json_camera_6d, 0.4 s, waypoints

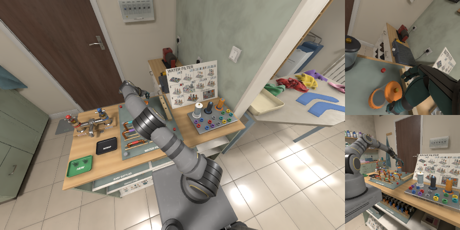R -199 -98 802, 0 63 78, 44 -70 57, 66, tips 12 0 105, 18 78 106, 3 78 105. Base. Head -19 51. Camera 1543, 0 -63 -78
{"arm": {"position": [-0.199, -0.098, 0.802], "rotation": [-0.898, -0.344, 0.274, 0.440, -0.696, 0.567], "gripper": 0.066, "thumb": [0.012, 0.000, 0.105], "index": [0.018, 0.078, 0.106], "middle": [0.003, 0.078, 0.105]}, "base": [0.000, 0.000, 0.000], "head": [-0.330, 0.890]}

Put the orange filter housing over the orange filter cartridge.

{"arm": {"position": [-0.199, -0.081, 0.824], "rotation": [-0.901, -0.339, 0.270, 0.434, -0.698, 0.569], "gripper": 0.066, "thumb": [0.013, 0.000, 0.105], "index": [0.018, 0.079, 0.105], "middle": [0.003, 0.079, 0.105]}, "base": [0.000, 0.000, 0.000], "head": [-0.329, 0.890]}
